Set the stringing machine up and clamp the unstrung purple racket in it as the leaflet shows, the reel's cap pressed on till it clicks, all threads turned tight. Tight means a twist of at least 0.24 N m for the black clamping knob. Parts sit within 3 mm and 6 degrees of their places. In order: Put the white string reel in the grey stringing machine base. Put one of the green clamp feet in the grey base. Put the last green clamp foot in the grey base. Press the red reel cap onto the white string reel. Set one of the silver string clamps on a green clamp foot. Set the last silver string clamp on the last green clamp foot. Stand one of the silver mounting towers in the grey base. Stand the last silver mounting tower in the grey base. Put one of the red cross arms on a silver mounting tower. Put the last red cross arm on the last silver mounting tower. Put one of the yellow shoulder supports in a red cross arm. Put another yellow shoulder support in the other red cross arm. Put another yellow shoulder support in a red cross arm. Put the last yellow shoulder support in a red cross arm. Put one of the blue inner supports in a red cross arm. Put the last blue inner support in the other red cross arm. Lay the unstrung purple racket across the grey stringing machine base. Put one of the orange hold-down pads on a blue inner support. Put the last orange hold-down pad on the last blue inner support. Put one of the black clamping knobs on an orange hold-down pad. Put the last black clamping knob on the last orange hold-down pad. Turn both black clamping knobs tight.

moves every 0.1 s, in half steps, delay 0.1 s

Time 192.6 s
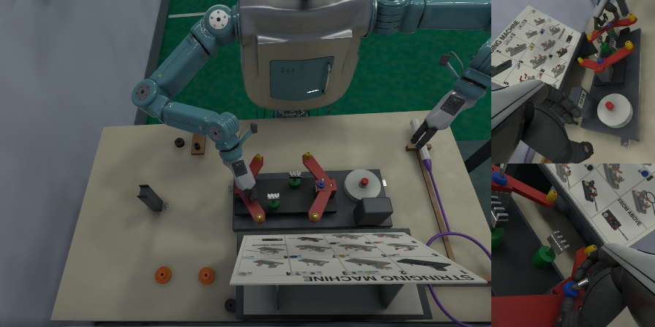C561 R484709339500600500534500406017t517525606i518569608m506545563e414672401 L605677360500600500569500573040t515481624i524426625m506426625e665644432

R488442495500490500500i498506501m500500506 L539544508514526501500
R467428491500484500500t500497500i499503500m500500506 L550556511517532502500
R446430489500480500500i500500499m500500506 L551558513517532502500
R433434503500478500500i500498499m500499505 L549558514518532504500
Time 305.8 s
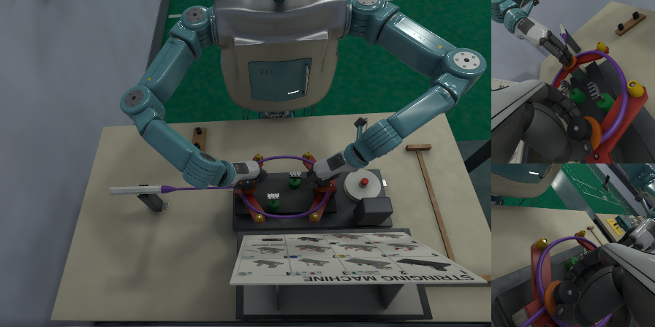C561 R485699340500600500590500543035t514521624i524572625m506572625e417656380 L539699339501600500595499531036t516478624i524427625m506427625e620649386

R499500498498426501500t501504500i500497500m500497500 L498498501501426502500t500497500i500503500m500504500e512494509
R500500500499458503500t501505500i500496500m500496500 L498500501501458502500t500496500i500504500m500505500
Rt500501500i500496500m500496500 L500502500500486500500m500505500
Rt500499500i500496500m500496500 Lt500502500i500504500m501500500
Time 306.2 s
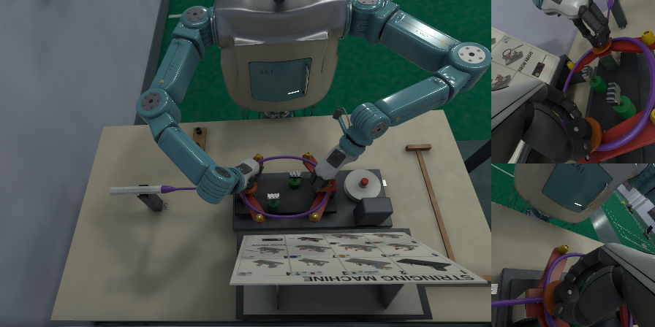C561 R485699340500600500564500577031t515523625i524569625m506569625e430654374 L539699340500600500574500567031t515477624i524430625m506430626e622646388

R500502500498510501500t500502500i499500500m500499500 L500502500500512500500t500499500i500499500m500501499
R499502498498536501500t501514497i499495499m500495498 L500502500500544500500t501488498i499505499m500507498
R497500499500560500500t502526493i498490497m500491496 L500502500500574500500t502477494i498510498m499512496
R497500499502574499500t503531490i498485496m499487495 L499500498500588500500t502474492i498513497m499514495
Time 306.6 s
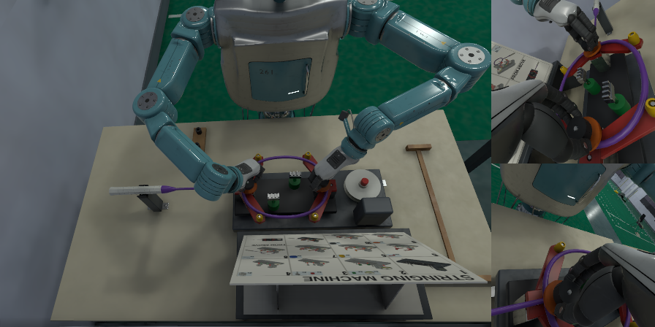C561 R485699340499600499576501565029t515524624i524569625m506568625e427654375 L539699340500600500586500551029t516475624i524431625m506431625e622647388

R500500500500578500500t504529490e430496535 L500500500500594500500t501473490i498514496m500515494
R500500500500580500500t505529490i498485496m499486495 L500500500500600500500i499513496m500514495
R500498500499584498500 L500500500500604500500
R500498500499576498500 L500500500500606500500
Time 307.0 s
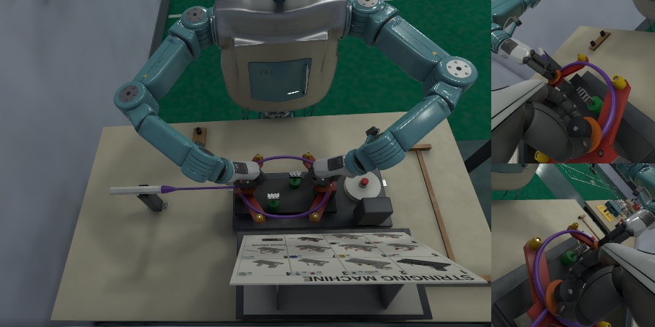C561 R485699340499600500599501514027t514526624i524568625m506567625e413654381 L539699339500600501599500484027t517474624i524432625m506432625e615652383

R500498500501562497500t505527491 L500500500497606499500
R500500500502552499500t505526492i497486496m500488496e476482518 L500500500497606499500
R503498501500548500500t505524492i497487496m500489496 L500500500499606498500
R501498502500548500500t505524493m500490497 L500498500499580498500
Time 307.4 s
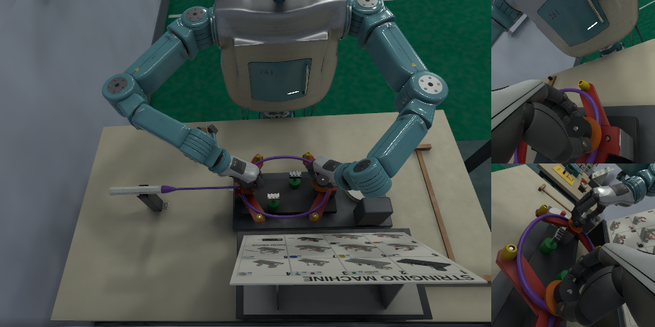C561 R485699340499600500595501469027t514525624i524568625m506567625e405651387 L539699339499600500560501420027t516474624i524432625m506432625e597654374

R500500500499548498500t505523494i498488497 L498498501499540498500t500474492
R502500499500548500500t505522494i498489497m500491497
R502498499500548500500
R500500500500548500500t505521494i498490497 Li498510497m500512495
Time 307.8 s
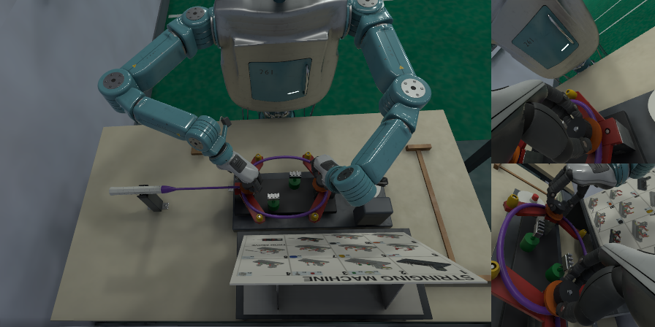C561 R485699340499600500579500439027t513525624i524567625m506567625e403649389 L539699340499600501536501407028t516475624i524433625m506433625e586653371

R500500500500550500500t506521494m500492497
R500500500500550500500 Lt500475492m500511496
R500500500500550500500e514494488
R500500500500550500500
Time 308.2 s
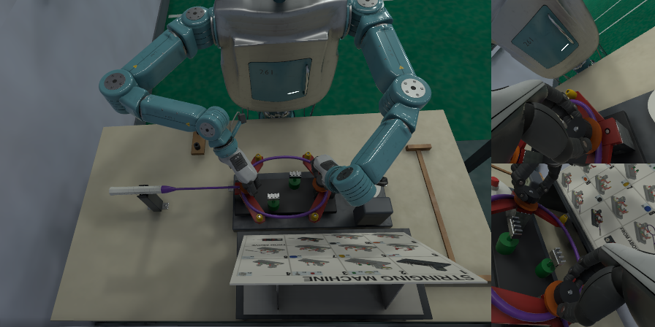C561 R485699340500600500554500416027t512525624i524567625m506567625e404649388 L539699340499600501536501407028t516475624i523433625m506432625e586653371

R499498498500550500500t509522493i498490497m500491496 L500498500499500498500
R499498498500548500500
R499500498500548500500
R500498500500538500500t510523493i497489497m500490496
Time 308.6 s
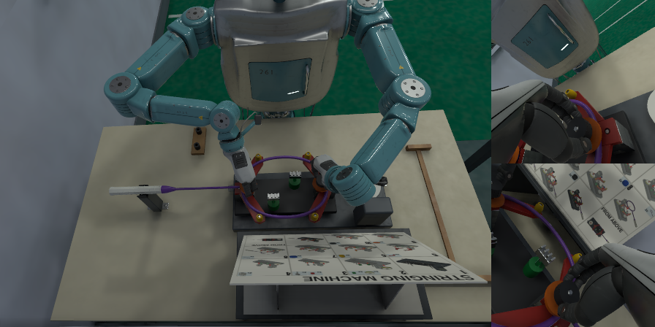C561 R485699340500600500522500402027t511525624i525567625m506567625e408648385 L539699340500600500536500407028t516475624i523433625m506432625e586652371

R500498500500520500500t511524493
Rt511525492i497488496m500489496
Rt512525492 Lt499475492i499510497m499512495
hold
Rt509518496i498492498m499492498 Lt499482495i499507498m500509497
Rt502505499i499498499m500498499 Lt500495499i500502499m501503499
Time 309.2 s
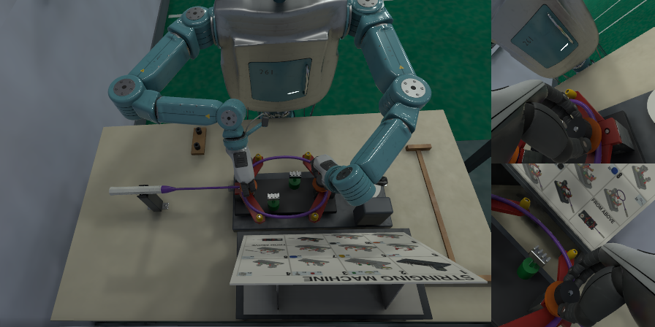C561 R485699340500600500510500401027t511525624i524567625m507568625e411649382 L539699339500600500536500407028t516475624i523432625m506432625e586652371

R499500498500504500500t500499500i500501500m500501500 L500500500t500501500i500499500m501500500
Rt500499500i500501500m500501500 L500500500500502500500t500501500i500499500m500499500
R500500500500494500500t500499500i500502500m500502500 L500500500500492500500t500502500i500498500m500498500
R501500502500462500500t500499500i500502500m500503500 L500500500500454500500t500502500i500498500m500498500e547500510
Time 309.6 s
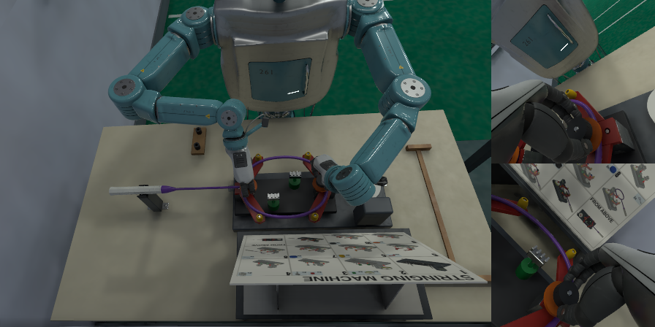C561 R485699339500600500509500400031t511522624i525568625m506569625e411649382 L539699339500600500536500407032t516477624i524431625m506430626e586652371

R501500502500430500500t501498500i500503500 L500500500500416500500i500498500m500498500
R500500500500412500500i500502500e459492532 L502500499500396500500i500499500m500498500
R500500500502408499500i500501500 L502500499500392500500
R500500500501410497500t501500500 L502500499501392502500e601496549
